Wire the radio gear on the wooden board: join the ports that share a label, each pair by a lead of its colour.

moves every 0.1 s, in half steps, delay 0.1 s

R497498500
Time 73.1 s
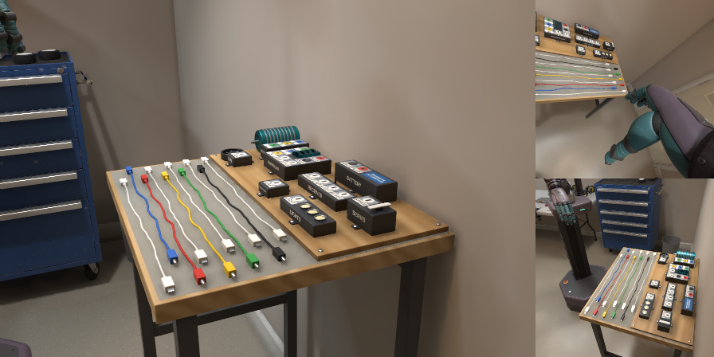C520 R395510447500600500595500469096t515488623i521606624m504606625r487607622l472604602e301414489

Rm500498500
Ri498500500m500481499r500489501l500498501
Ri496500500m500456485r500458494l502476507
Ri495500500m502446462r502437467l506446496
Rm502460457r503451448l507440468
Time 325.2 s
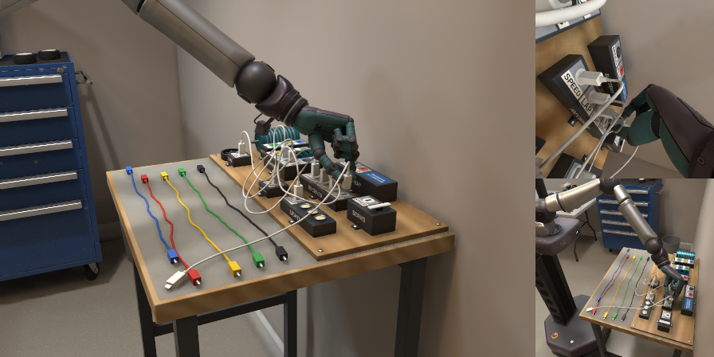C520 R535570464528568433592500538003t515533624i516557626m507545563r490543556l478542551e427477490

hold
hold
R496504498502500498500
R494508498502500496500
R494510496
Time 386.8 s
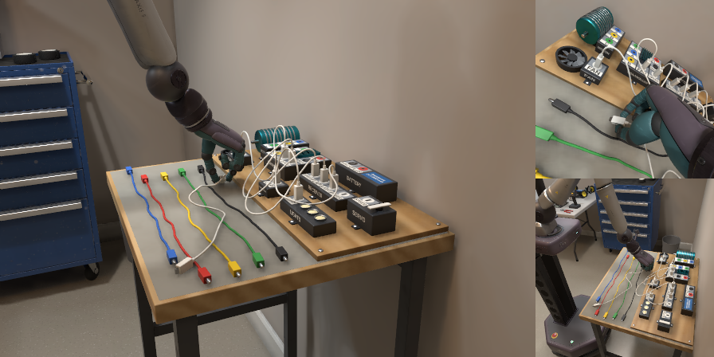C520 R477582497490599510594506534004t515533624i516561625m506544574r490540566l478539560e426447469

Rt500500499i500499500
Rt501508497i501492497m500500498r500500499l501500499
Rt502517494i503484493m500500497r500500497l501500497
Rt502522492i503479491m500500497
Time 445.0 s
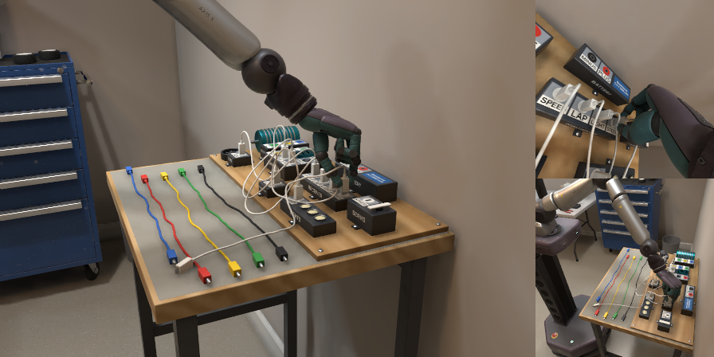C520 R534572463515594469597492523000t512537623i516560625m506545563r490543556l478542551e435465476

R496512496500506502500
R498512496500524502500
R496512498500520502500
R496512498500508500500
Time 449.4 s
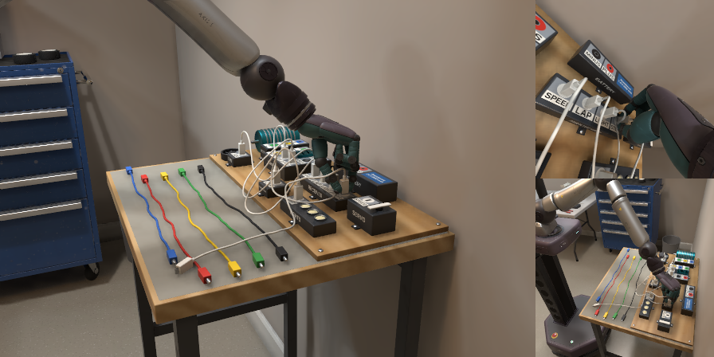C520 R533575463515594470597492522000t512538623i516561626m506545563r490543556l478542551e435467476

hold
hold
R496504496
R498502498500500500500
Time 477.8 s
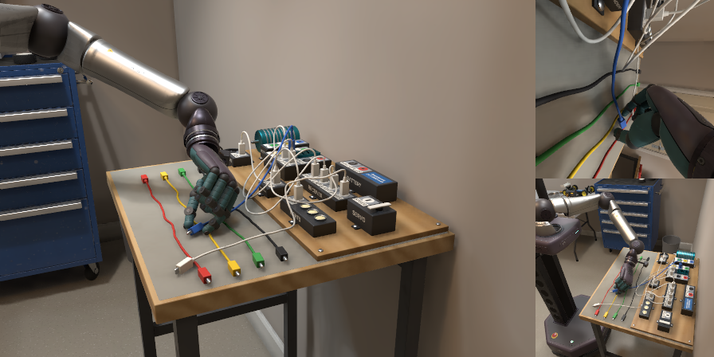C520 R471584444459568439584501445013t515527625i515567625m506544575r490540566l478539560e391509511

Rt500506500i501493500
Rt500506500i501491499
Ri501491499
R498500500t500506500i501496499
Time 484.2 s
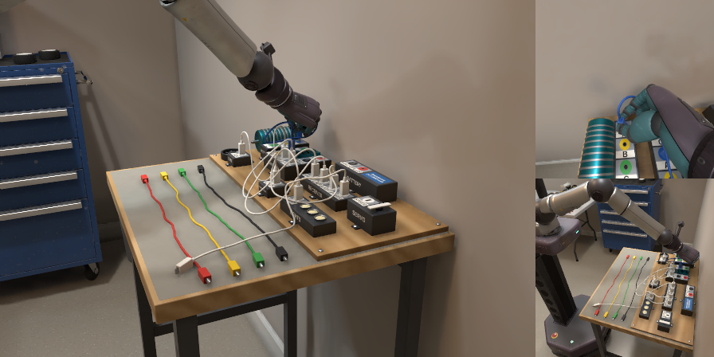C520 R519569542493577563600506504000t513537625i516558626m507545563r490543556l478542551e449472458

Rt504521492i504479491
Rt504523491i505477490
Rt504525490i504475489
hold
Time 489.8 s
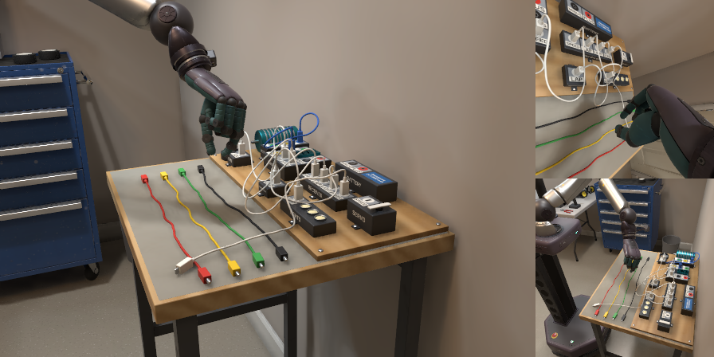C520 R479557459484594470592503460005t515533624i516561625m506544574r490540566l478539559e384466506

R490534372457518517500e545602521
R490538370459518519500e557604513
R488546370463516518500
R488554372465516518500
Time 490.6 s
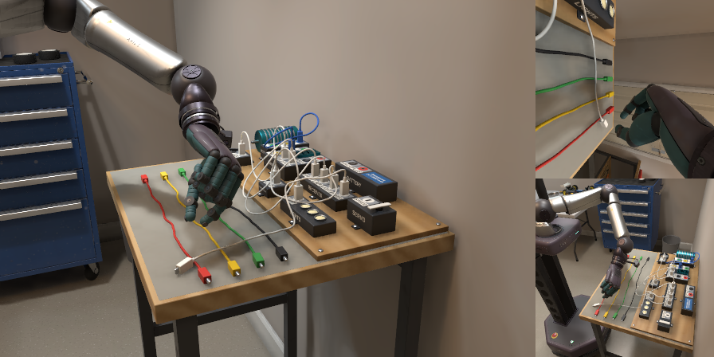C520 R475571420460571441583500444005t515533624i516561625m506544574r490540566l478539559e402497508

R492534472
R495520486
hold
hold
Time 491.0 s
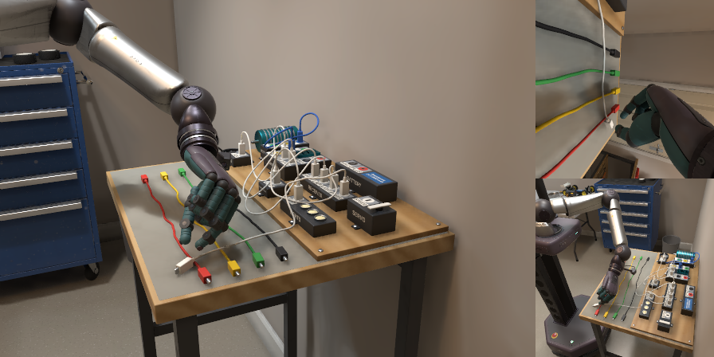C520 R473577415459568439583500444005t515533624i516561625m506544574r490540566l478539559e405503507

hold
R489510487
R479522477
R479530477
R485530485
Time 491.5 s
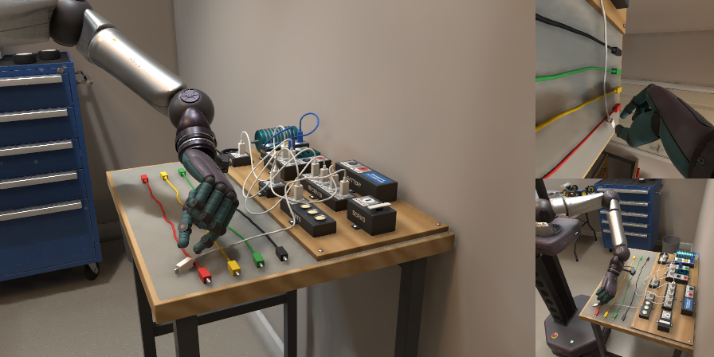C520 R472578414459568440583500444005t515533624i516561625m506544574r490540566l478539559e405504507

R490522497
R488514503
R484506507500500500500
R485500509t500497500i500503500
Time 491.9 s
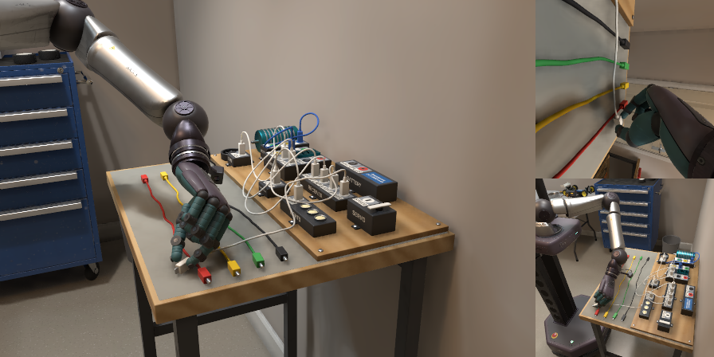C520 R470582413459568439583500444005t515533624i516561625m506544574r490540566l478539559e405506507

R488490505
R496480502i499503500
R507470510
R513466519e488488505
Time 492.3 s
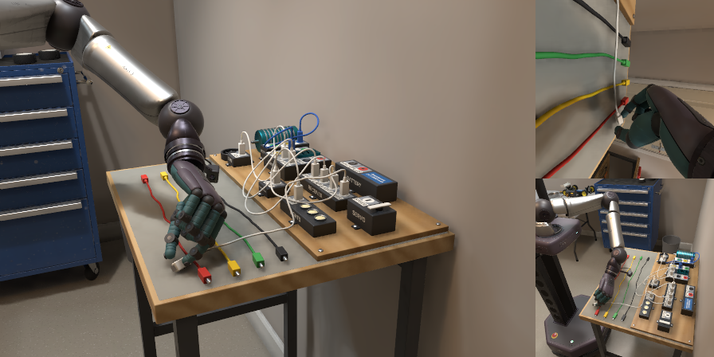C520 R468581414459568439583500444009t515530624i516563625m506544574r490540566l478539559e403505508

R513472519
hold
hold
hold
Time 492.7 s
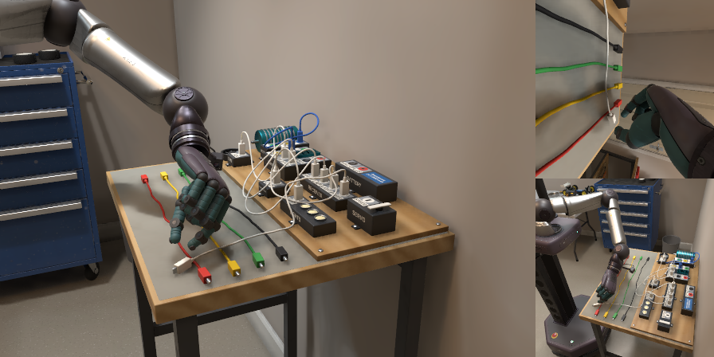C520 R470577417459568439583500444009t515530624i515564625m506544574r490540566l478539559e401503509

hold
R497514480500506500500
R494528464500512500500
R494536464
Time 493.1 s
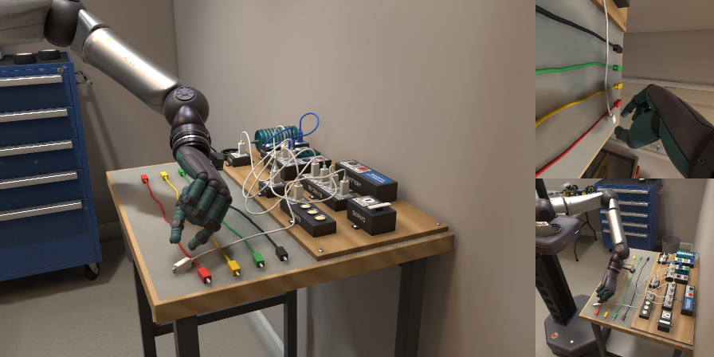C520 R470578416458568440582500443009t515530624i515564625m506544574r490540566l478539559e402503508

R495534478
R496522492
R496510498500502500500
R492500502
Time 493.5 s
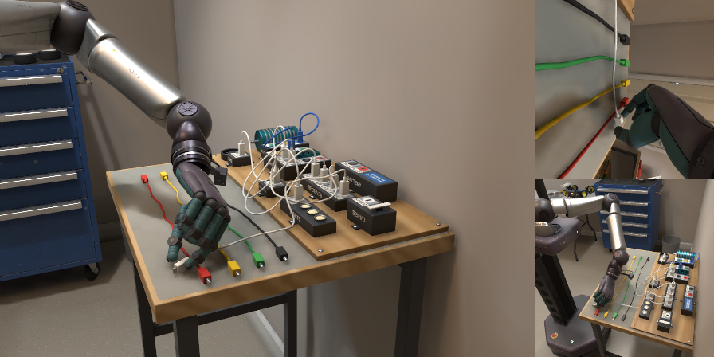C520 R469583413456568442580500440009t515530624i515564625m506544574r490540566l478539559e405507507

R488494505
R487492509
R485494509
R486496507
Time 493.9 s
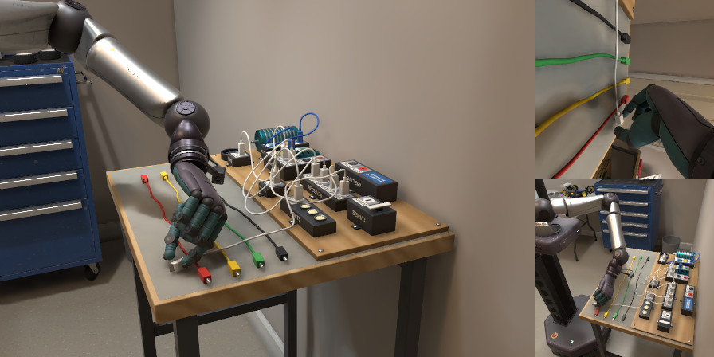C520 R467582414456568442579500439009t515530624i515564625m506544574r490540566l478539559e403507508

R486498507
R488498507
R490498505
R494490500
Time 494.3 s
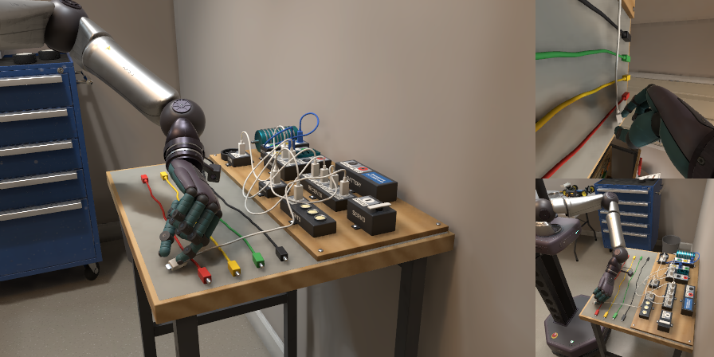C520 R466582416456568442579500439009t515530624i515564625m506544574r490540566l478539559e402506508

R502482498
R518472501
R532470504
R530478504
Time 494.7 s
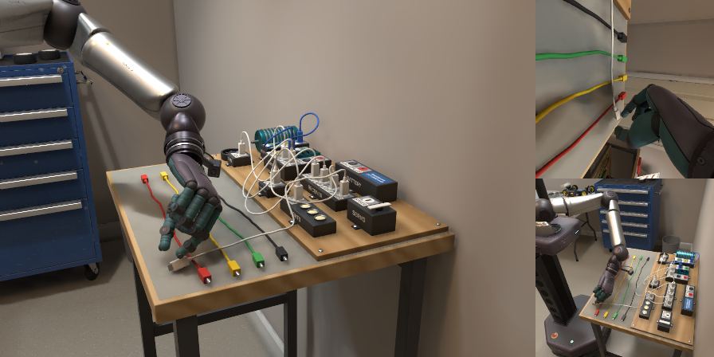C520 R467579416455568442579500439009t515530624i515564625m506544574r490540566l478539559e401505508

R518488503
hold
hold
hold
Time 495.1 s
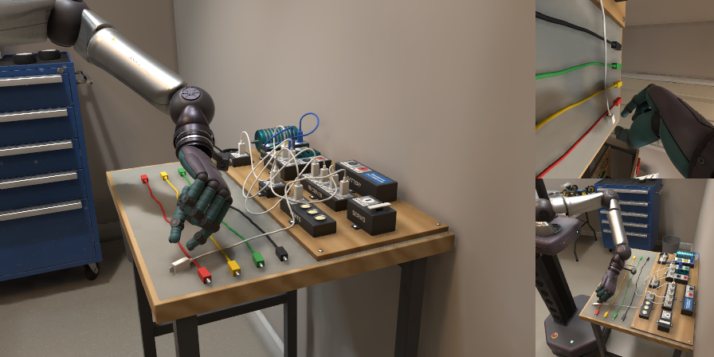C520 R470577417455568442579500439009t515530624i515564625m506544574r490540566l478539559e403503508

hold
hold
hold
R500502498
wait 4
R501512484500512500500t500502500i500498500
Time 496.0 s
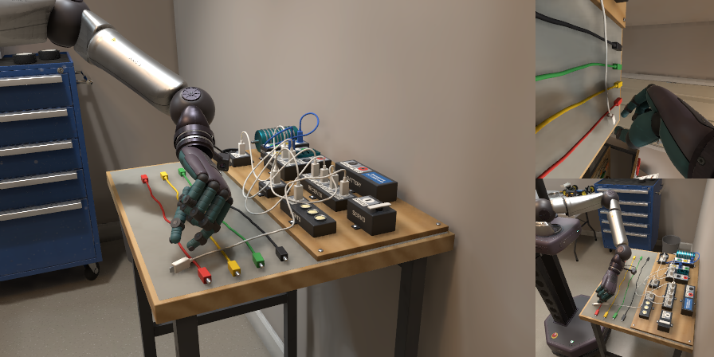C520 R470577417455568442579500439009t515530624i515564625m506544574r490540566l478539559e403504508

R502524474500524500500t501509498i502491498m500500498r500500498l501500499
R504532472500524500500t500503499i500497499m500500499r501500500l501500500
R503532484t500510497i501491497m500500498r500500498l500501498
R502526494t500499501i500501501m500500501r500500501l500500501
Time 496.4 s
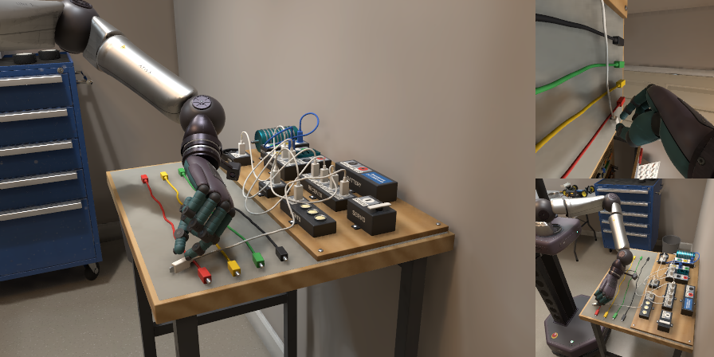C520 R470581414450568447573500431001t516535623i516558624m506544573r490540565l479539559e408507506

R500520498t501506499i501494499m500500499r500500499l500500499
Rt502504499m500500497r500500497l501500497
Rt502508498i501491497r500500497l501500497
Rt501504499i500496499m500500497r500500497l501501498
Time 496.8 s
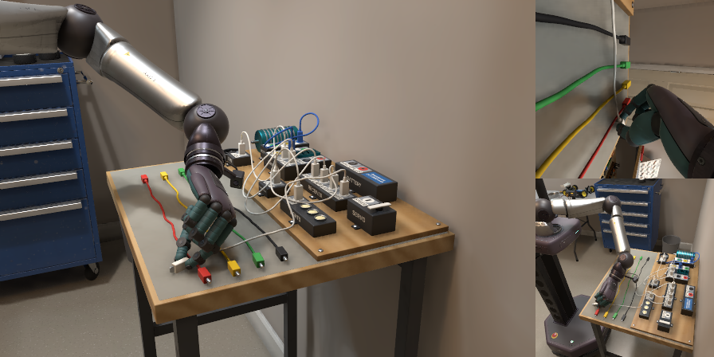C520 R471584414449568447572500430000t514536623i516557624m506544571r490540563l479539557e410509505

Rt502506499i501496499m500500497r500500497l500500498
Rt503512496i502490496m500500497l500500498
Rt503514495i502488495m500500497r500501498l500501498
Rt502515495i502486495m500500497r500501498
Rt502516495i502485495m500501498l500501499
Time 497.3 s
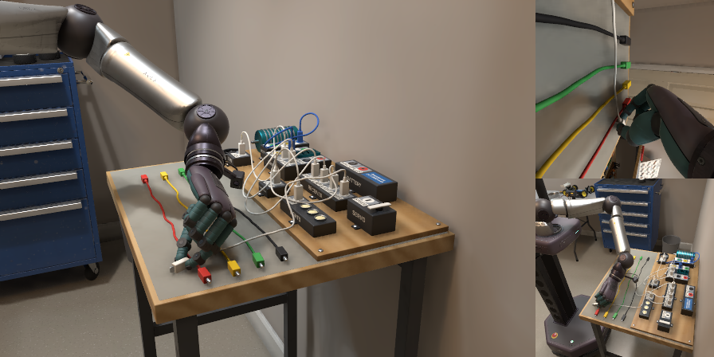C520 R471584414449568447572500430000t514537623i516556624m506544566r490541559l479540554e410509505

Rt503517494i503484494m500501498r500501498l500501499
Rt503518493i503482492l500501499
R498502498t504519493i504481492l500501499
Rt504520492m500500499r499501499l500500499
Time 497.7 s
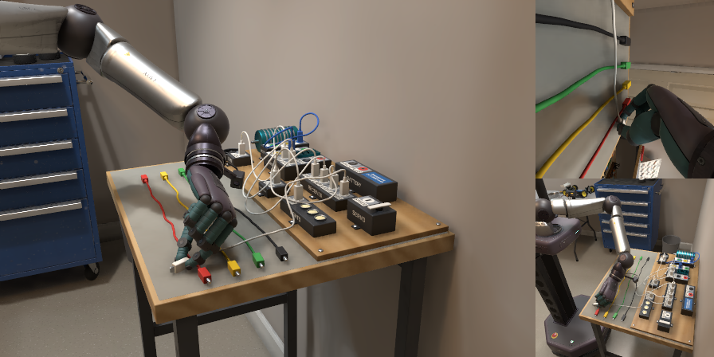C520 R471584414449568447572500430000t514537623i516556625m506545564r490542557l478541552e410509505

R500496500
R505492510504500500500
R511472513508502496500e498470504
R519440515515504489500t508514495i492488494r500501499e504442502
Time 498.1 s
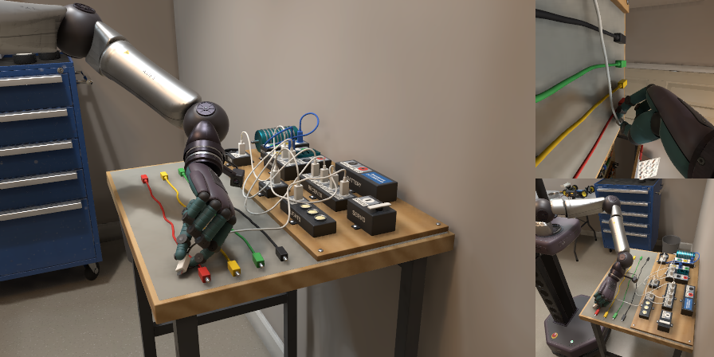C520 R471582413449568447571499430000t509545620i527550623m506545563r489542557l478542551e410508505

R533418514521506479500t508509498i492492496m500500499
R547412517528510472500t509502501i494494498l500500499
R559420520530512468500t512503501i500492498
R566430524532512468500
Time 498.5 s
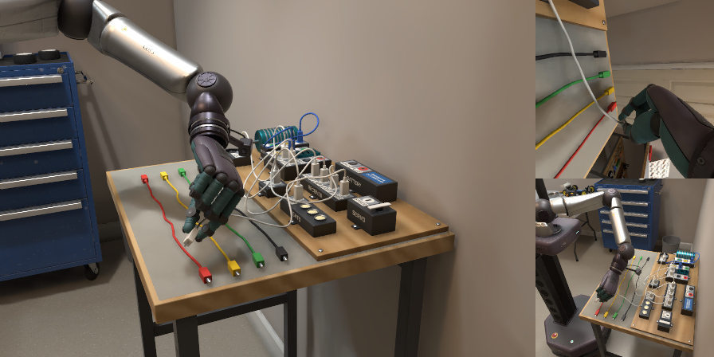C520 R476572417454577456569500428000t504541622i518554625m507545562r490543556l478542551e411498505

R566440526530512466500t508508498
R566448526530512464500t505510497i500491496
R566454526530512464500
R566460526530512462500
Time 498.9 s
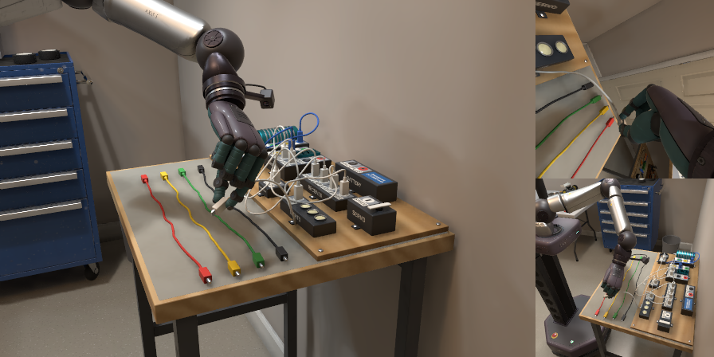C520 R487562422467591473564500423000t509537624i517556626m507545562r490543556l478542550e414484501

R564464526530512462500
R562468524528512462500t504510497e507466486
R562470526528512462500
R564474526526512460500t503509497
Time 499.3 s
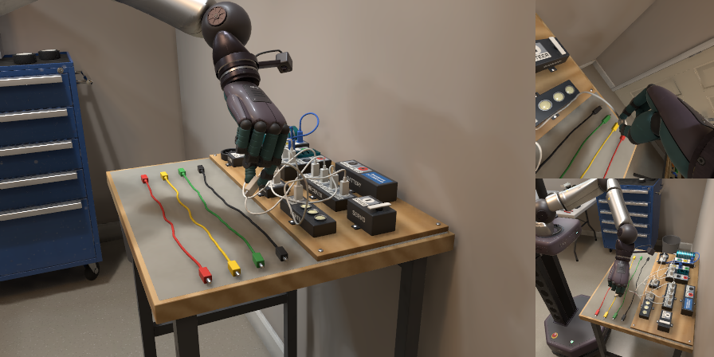C520 R499556427488599492558500418000t508538623i516556625m507545562r490543556l478542550e416475497

R566476526526512460500
R566480526526512460500
R566482528526512460500
R568488530526512458500
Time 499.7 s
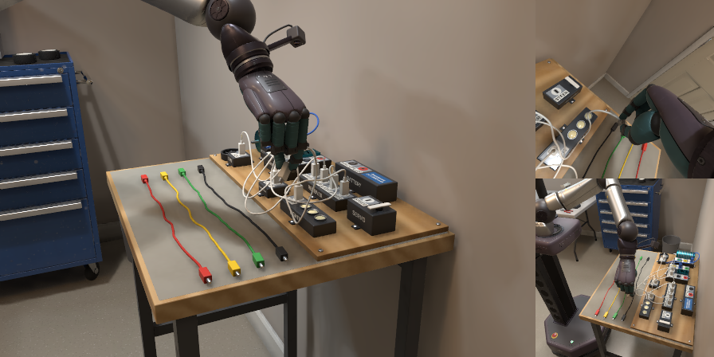C520 R510553432508600504553500415000t507538623i516556625m507545562r490543556l478542550e418473495

R572494530524512458500e514510495
R574502532524512458500
R576516533522512459500
R578534535521512457500
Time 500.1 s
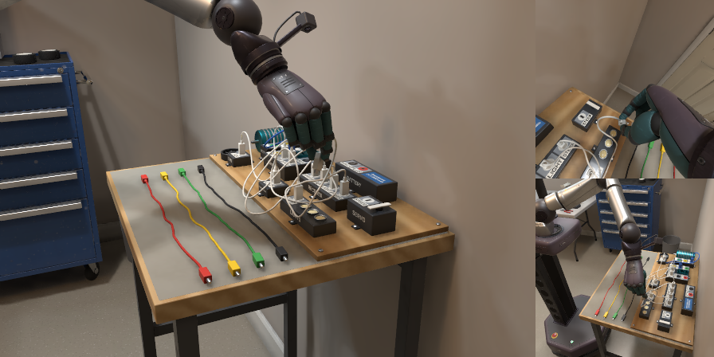C520 R522551438530594516547500412000t507538623i516556625m507545562r490543556l478542550e420473494

R574548532520512459500t504510497i502489496
R566560526516510465500t503513496i502487495
R551558521512508473500t504515495i503485494
R537552516t505517494i503484493
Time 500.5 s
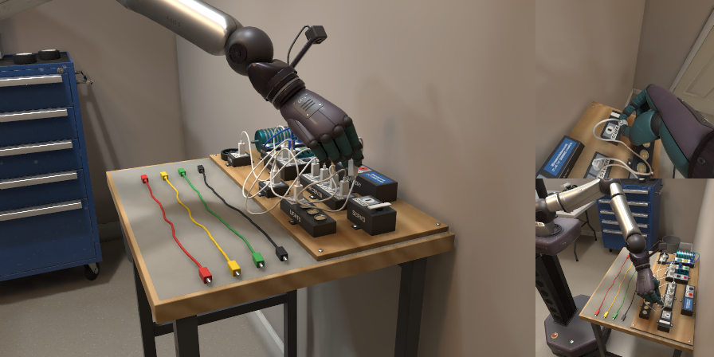C520 R536558444552582523541500409000t505538623i516555625m507545562r490543556l478542550e424480493

R523538511t508518494i503483493
R512522503t508510498i500492497
Rt514505500i499496498
Rt515505500i500495498
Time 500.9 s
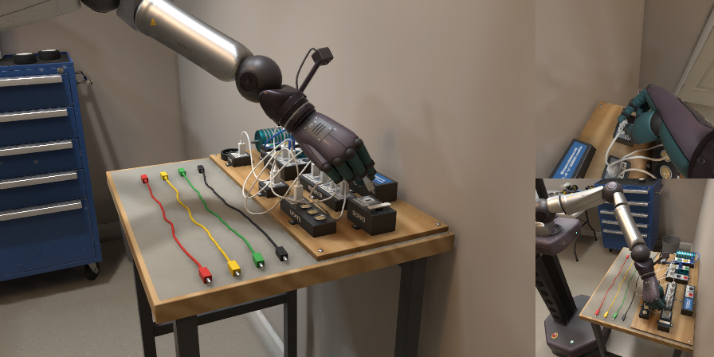C520 R541565446558578524539500408000t501542621i518550624m507545562r490543556l478542550e427488493

Rt514507500
Rt510510498
hold
Rt505511497
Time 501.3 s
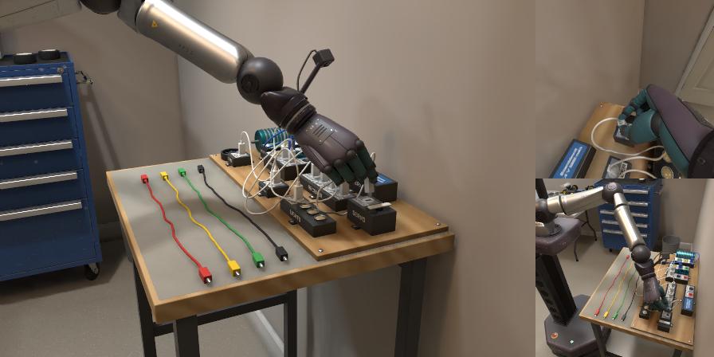C520 R541565446558578525539500408000t507537624i517554625m507545562r490543556l478542550e427488493

R498500498504502500500
R498500496512510501500
R498502494520516501500
R498504494524520503500
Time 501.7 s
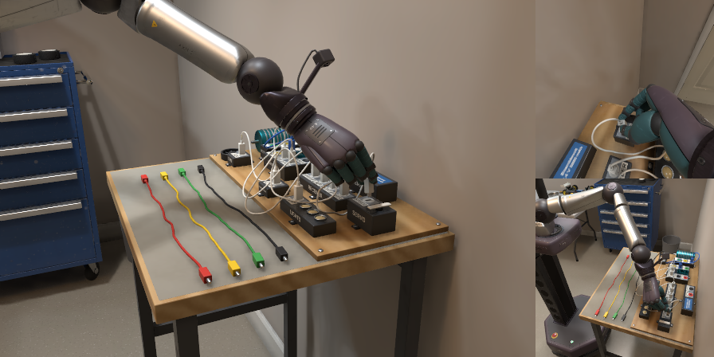C520 R541565446558577525538502407000t507537623i517554625m507545562r490543556l478542550e427488493

R498506494526520502500t504510497
R500506494526520502500
R500504494522518501500
R500500496514512501500
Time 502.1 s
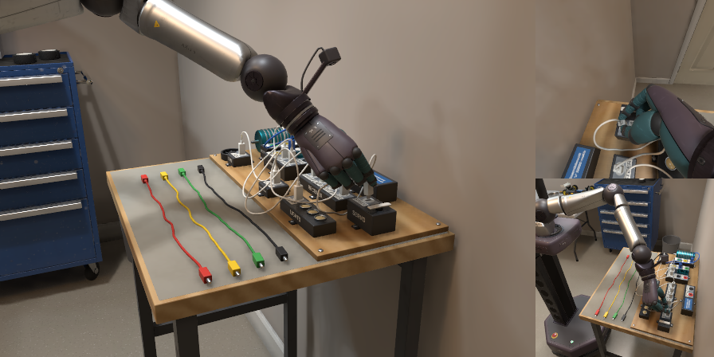C520 R541566446560574529527515405000t506538623i517554625m507545562r490543556l478542550e428489492

R498500498
hold
hold
hold
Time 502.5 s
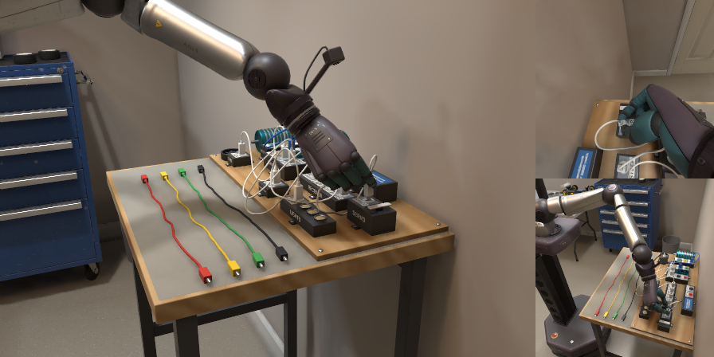C520 R541566445561573530522521405000t505538623i517554625m507545562r490543556l478542550e429489492

R498498498t506508498
R498496498t506507499i500493498
Rt507506499i500495498m500500501r500500501l501500501
Rt507505499m500500502r500499501
Rt507505499i501496498m500499503r500499502l501499502
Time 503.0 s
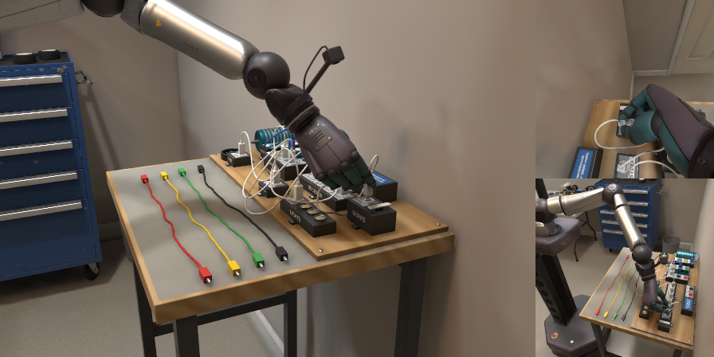C520 R541566445561573530522521405000t506537623i517555625m507545563r490543556l478542551e429489492

Rr500499502l501499502
Ri500496499m500500502
Rt505505499m500500502r500499502l500500502
Rm500500502
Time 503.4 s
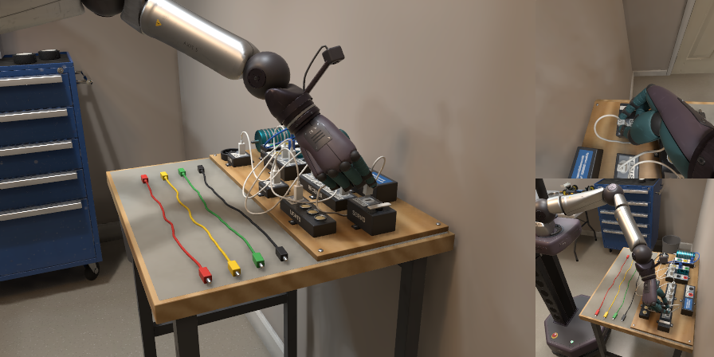C520 R541566446561573530522521405000t509536624i516556625m507544566r490542559l479540553e429489492

hold
Rm500500501
R500498498500500498500
R498498498496498492500
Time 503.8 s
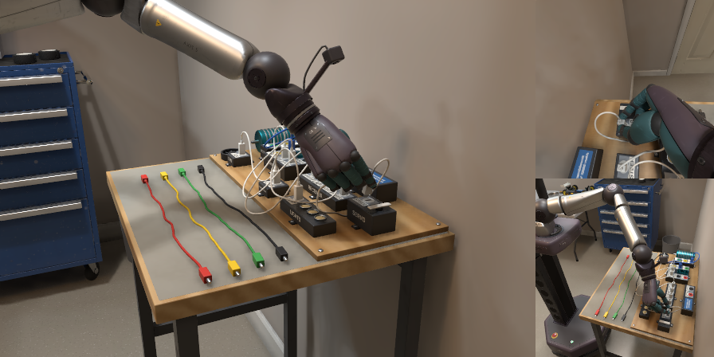C520 R541566446561573530522521405000t510536624i516556626m507544568r490541560l478541554e429489492

R496500498489496485500e483522517
R494502498483496477500
R494504500480496473500
R496502498
